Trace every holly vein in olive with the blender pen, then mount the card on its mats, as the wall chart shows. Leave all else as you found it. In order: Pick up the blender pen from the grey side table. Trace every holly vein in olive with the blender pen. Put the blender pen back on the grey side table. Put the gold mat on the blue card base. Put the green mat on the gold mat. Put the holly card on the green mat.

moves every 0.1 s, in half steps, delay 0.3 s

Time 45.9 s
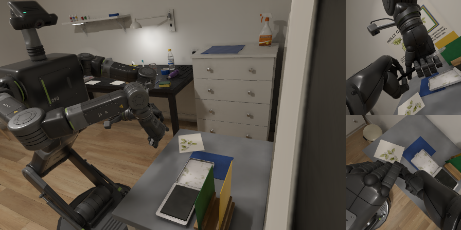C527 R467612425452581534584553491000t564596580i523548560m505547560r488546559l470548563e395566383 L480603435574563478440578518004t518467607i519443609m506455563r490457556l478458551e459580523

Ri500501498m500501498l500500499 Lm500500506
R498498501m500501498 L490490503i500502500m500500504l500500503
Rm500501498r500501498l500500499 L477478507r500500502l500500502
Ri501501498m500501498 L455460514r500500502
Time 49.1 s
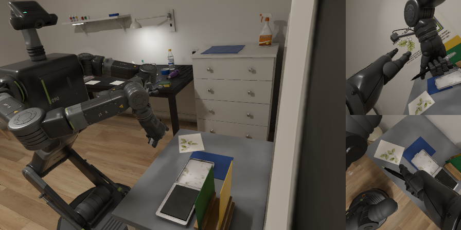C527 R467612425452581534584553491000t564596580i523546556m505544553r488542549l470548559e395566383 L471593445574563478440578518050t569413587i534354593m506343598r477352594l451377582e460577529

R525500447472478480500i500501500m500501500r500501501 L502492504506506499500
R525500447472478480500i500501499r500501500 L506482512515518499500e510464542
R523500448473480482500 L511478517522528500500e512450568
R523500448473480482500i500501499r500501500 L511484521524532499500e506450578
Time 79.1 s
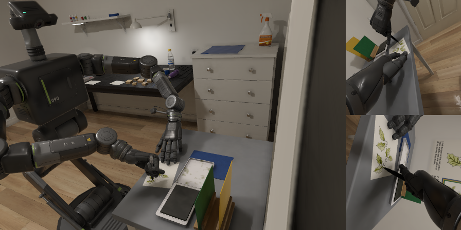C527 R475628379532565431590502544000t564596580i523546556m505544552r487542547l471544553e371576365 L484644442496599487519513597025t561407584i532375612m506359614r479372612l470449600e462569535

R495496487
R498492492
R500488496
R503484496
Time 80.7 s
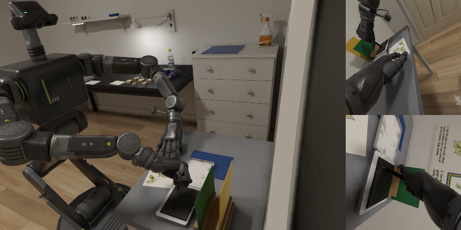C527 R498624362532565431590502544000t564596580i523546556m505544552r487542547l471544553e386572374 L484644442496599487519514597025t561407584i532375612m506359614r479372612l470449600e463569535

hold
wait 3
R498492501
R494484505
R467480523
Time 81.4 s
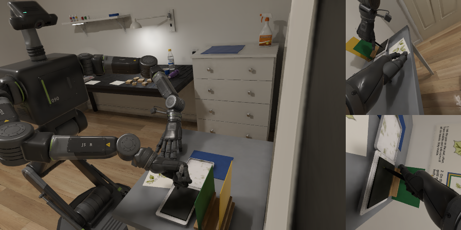C527 R498624362532565431590501544000t564596580i523546556m505544552r487542547l471544553e386572374 L484644442496599487519513597025t561407584i532375612m506359614r479372612l470449600e463569535

R437484543
R419490557e445500458
R416500560e450504467
R423520557e457516477
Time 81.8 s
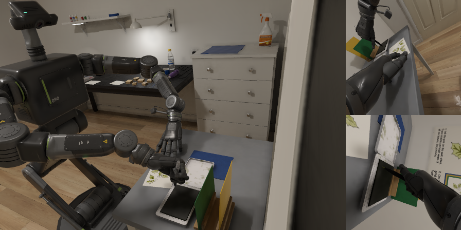C527 R496622363532565431590502544000t564596580i523546556m505544552r487542547l471544553e384571372 L484644442496599487519514597025t561407584i532375612m506359614r479372612l470449600e463569535

R433536549e466528486
R457536531e482524496
R483522511
R496510502
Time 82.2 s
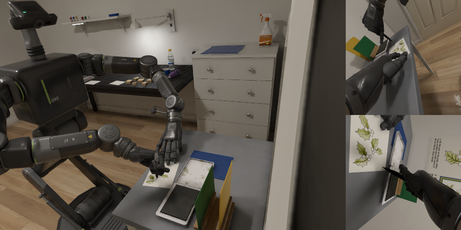C527 R480622375533564431590501544000t564596580i523546556m505544552r487542547l471544553e373572365 L484644442496599487519513597025t561407584i532375612m505359614r479372612l470449600e462569535

hold
hold
hold
hold
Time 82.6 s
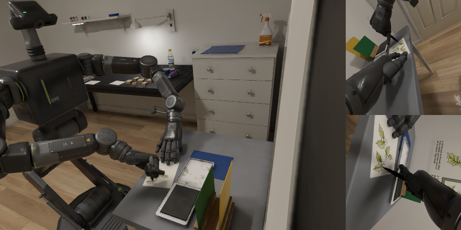C527 R474628378533564431590502544000t564596580i523546556m505544552r487542547l471544553e371576364 L484644442496599487519513597025t561407584i532375612m506359614r479372612l470449600e462569535

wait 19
R499502498
R499506498
R496504500
R491500505
R488500506
R488500508
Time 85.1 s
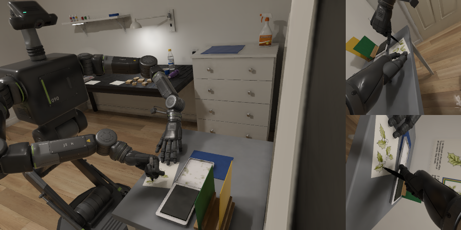C527 R474629378532565431590502544000t564596580i523546556m505544552r487542547l471544553e371576364 L484644442496599487519513597025t561407584i532375612m506359614r479372612l470449600e462569535

R492496506
R496492502
R505492493
R513494487
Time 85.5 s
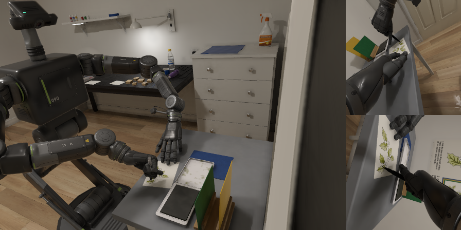C527 R473629379532565431590502544000t564596580i523546556m505544552r487542547l471544553e370577364 L484644442496599487519513597025t561407584i532375612m506359614r479372612l470449600e462569535

R511500490
R504506496
R498506496
R496502496
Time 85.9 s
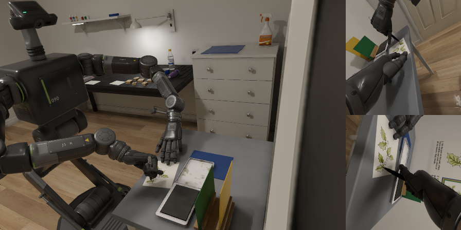C527 R473628379532565431590502544000t564596580i523546556m505544552r487542547l471544553e370576364 L484644442496599487519513597025t561407584i532375612m506359614r479372612l470449600e462569535

R493500490
R495500489
R495496489
R497492495
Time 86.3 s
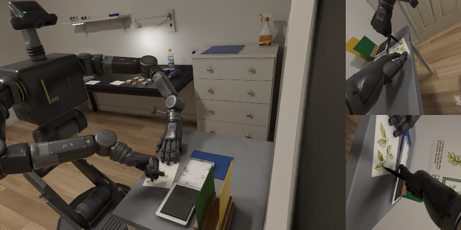C527 R474629378532565431590502544000t564596580i523546556m505544552r487542547l471544553e370577364 L484644442496599487519513597025t561407584i532375612m506359614r479372612l470449600e462569535

R497492504
R498494514
R497500513
R496506506
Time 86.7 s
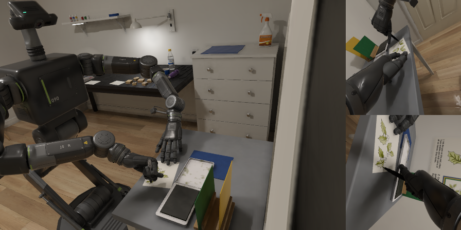C527 R473629376532565431590502544000t564596580i523546556m505544552r487542547l471544553e369576363 L484644442496599487519513597025t561407584i532375612m506359614r479372612l470449600e462569535

R495506503
R492500506
R488500506
R487500505
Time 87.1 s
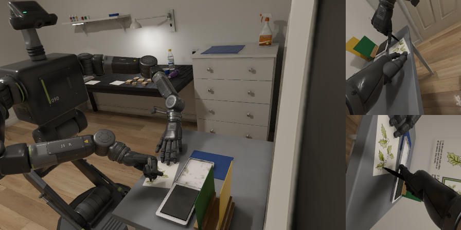C527 R473629378532565431590502544000t564596580i523546556m505544552r487542547l471544553e369577364 L484644442496599487519513597025t561407584i532375612m506359614r479372612l470449600e462569535

R490496503
R496492500
R507492496
R516494492
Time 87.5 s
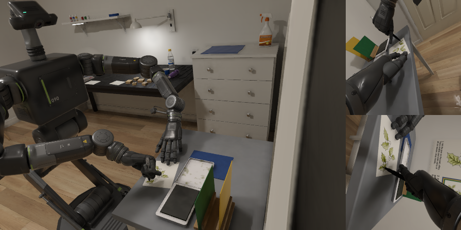C527 R471629379532565431590502544000t564596580i523546556m505544552r487542547l471544553e368577363 L484644442496599487519513597025t561407584i532375612m506359614r479372612l470449600e462569535

R514500493
R504504496e505496502
R496504493
R494500488
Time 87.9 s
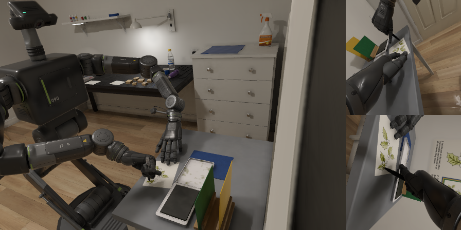C527 R472628378532565431590502544000t564596580i523546556m505544552r487542547l471544553e369577363 L484644442496599487519513597025t561407584i532375612m506359614r479372612l470449600e462569535

R494496488
R497492495
R496492504
R493496513
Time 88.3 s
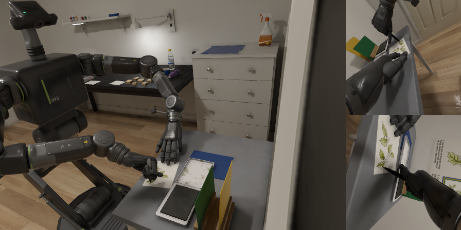C527 R473629377532565431590502544000t564596580i523546556m505544552r487542547l471544553e369576363 L484644442496599487519513597025t561407584i532375612m506359614r479372612l470449600e462569535

R495502512
R496506506
R495506498
R491500496
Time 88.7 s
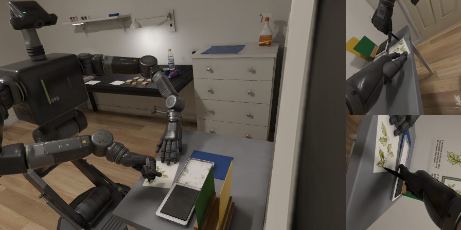C527 R472628377532565431590502544000t564596580i523546556m505544552r487542547l471544553e368576363 L484644442496599487519513597025t561407584i532375612m506359614r479372612l470449600e462569535

R490496494
R493492495
R496488497
R504484498
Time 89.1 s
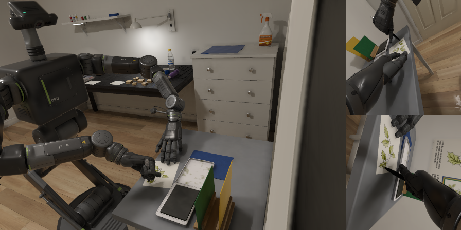C527 R471629377532565431590502544000t564596580i523546556m505544552r487542547l471544553e367576363 L484644442496599487519513597025t561407584i532375612m506359614r479372612l470449600e462569535

R530468485
R554452470
R546460475
R520482490
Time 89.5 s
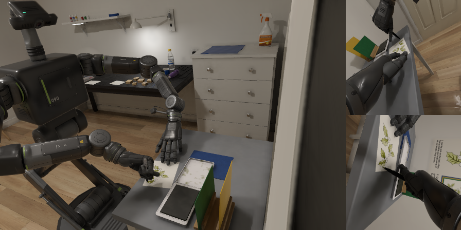C527 R470627376532565431590502544000t564596580i523546556m505544552r487542547l471544553e367575362 L484644442496599487519513597025t561407584i532375612m506359614r479372612l470449600e462569535

hold
hold
hold
R498498501
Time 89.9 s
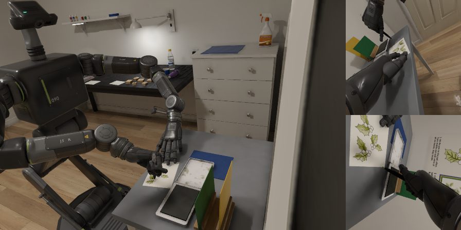C527 R478621372532565431590502544000t564596580i523546556m505544552r487542547l471544553e371572363 L484644442496599487519513597025t561407584i532375612m506359614r479372612l470449600e462569535

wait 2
R504498496
R538498478e528490515
R576500459e555488533
R594508450e571494547
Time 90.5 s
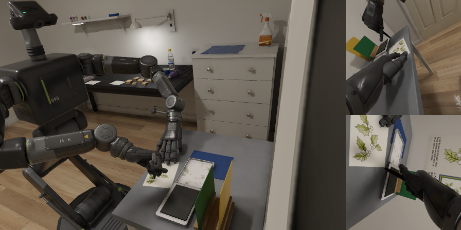C527 R478621372532565431590502544000t564596580i523546556m505544552r487542547l471544553e371572363 L484644442496599487519513597025t561407584i532375612m506359614r479372612l470449600e462569535

R587516451
R556516469
R522512486
hold
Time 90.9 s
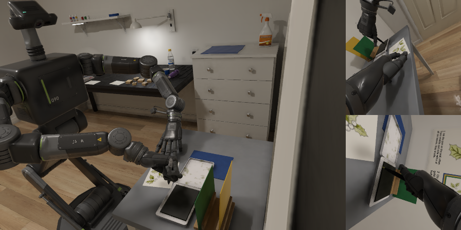C527 R493622364532565431590502544000t564596580i523546556m505544552r487542547l471544553e380570369 L484644442496599487519513597025t561407584i532375612m506359614r479372612l470449600e462569535

hold
hold
hold
hold
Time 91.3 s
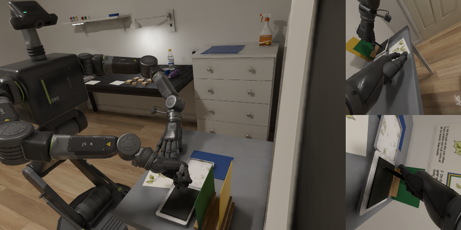C527 R498624362532565431590502544000t564596580i523546556m505544552r487542547l471544553e386571374 L484644442496599487519513597025t561407584i532375612m506359614r479372612l470449600e462569535

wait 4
R498490501
R493482504
R468478525
R439484549
R422490564
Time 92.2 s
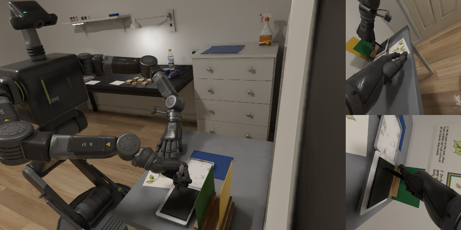C527 R498624362532565431590502544000t564596580i523546556m505544552r487542547l471544553e386571374 L484644442496599487519513597025t561407584i532375612m506359614r479372612l470449600e462569535

R419498566e455506469
R422520564e462514479
R434536556
R459536534
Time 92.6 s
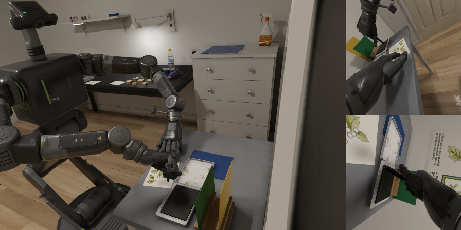C527 R488621370533565431590502544000t564596580i523546556m505544552r487542547l471544553e378571368 L484644442496599487519513597025t561407584i532375612m506359614r479372612l470449600e462569535

R484520513
R496508502
hold
R500500500
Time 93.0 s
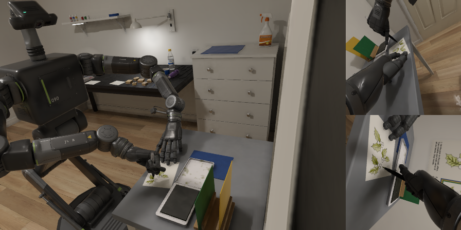C527 R476626380533565431590501544000t564596580i523546556m505544552r487542547l471544553e372575365 L484644442496599487519513597025t561407584i532375612m505359614r479372612l470449600e462569535

hold
hold
hold
hold
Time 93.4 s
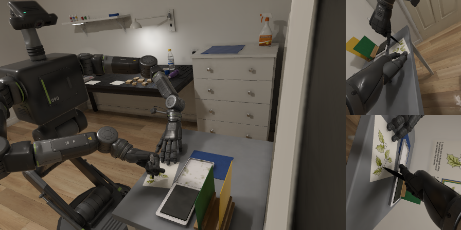C527 R475628381532565431590502544000t564596580i523546556m505544552r487542547l471544553e372576365 L484644442496599487519513597025t561407584i532375612m506359614r479372612l470449600e462569535

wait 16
R496502500
R494506501
R494506505
R492502511
R491500513
R491500513
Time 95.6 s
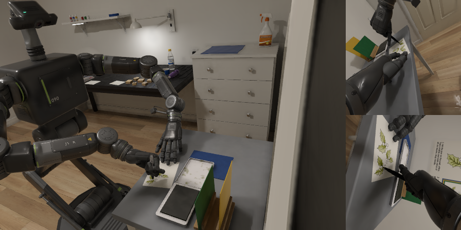C527 R474629381532565431590502544000t564596580i523546556m505544552r487542547l471544553e372576365 L484644442496599487519513597025t561407584i532375612m506359614r479372612l470449600e462569535

R493500513
R493500513
R492500515
R492498515
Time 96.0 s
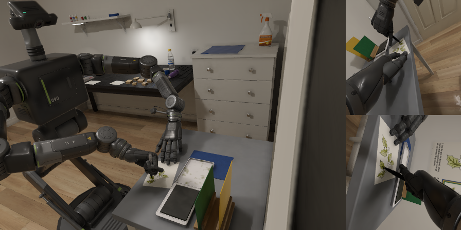C527 R473629383532565431590502544000t564596580i523546556m505544552r487542547l471544553e371577365 L484644442496599487519513597025t561407584i532375612m506359614r479372612l470449600e462569535

R495494512
R498492501
R510492479
R519496461
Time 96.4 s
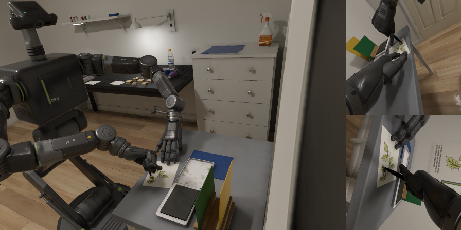C527 R472629386532565431590502544000t564596580i523546556m505544552r487542547l471544553e371578365 L484644442496599487519513597025t561407584i532375612m506359614r479372612l470449600e462569535

R516500465
R506504486
R500504504
R500500513
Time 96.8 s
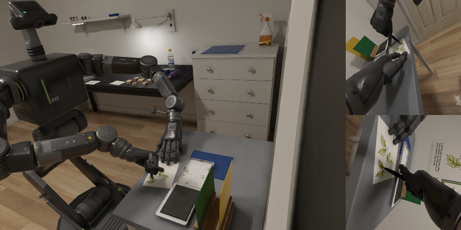C527 R474628382532565431590502544000t564596580i523546556m505544552r487542547l471544553e371577365 L484644442496599487519513597025t561407584i532375612m506359614r479372612l470449600e462569535

R500496513
R500492509
R500488504
R504482498e505486497
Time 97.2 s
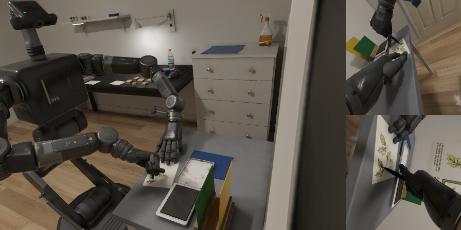C527 R475629382532565431590502544000t564596580i523546556m505544552r487542547l471544553e372577365 L484644442496599487519513597025t561407584i532375612m506359614r479372612l470449600e462569535

R524468477e513472498
R547454452
R569460434
R579482426
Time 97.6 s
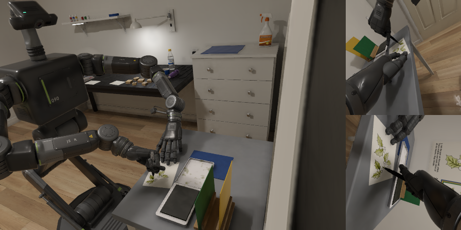C527 R475626383533565431590502544000t564596580i523546556m505544552r487542547l471544553e373576365 L484644442496599487519513597025t561407584i532375612m506359614r479372612l470449600e462569535

R578506425
R570518431
R545520455
R518514482
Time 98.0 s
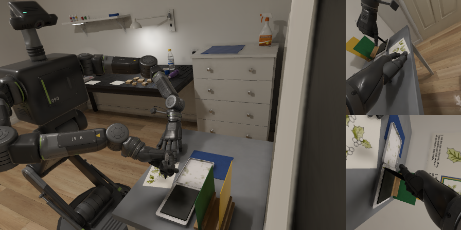C527 R488621371532565431590502544000t564596580i523546556m505544552r487542547l471544553e379571368 L484644442496599487519513597025t561407584i532375612m506359614r479372612l470449600e463569535

hold
hold
hold
hold
